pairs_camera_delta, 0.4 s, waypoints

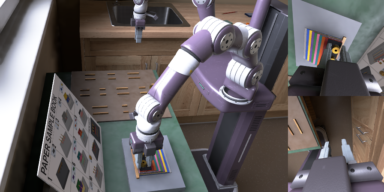R -33 -319 1482, -8 81 58, -19 -58 79, 32. L -1 216 866, -9 81 58, -95 11 -30, 26. Base. Camera 1555, 8 -81 -59

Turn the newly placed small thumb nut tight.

R: position x=+0 y=+0 z=+0 | L: position x=-1 y=+0 z=+0 rotation rx=+4.8 ry=-45.2 rz=-32.1 | base forward=+0 left=+0 turn_left=+0.0
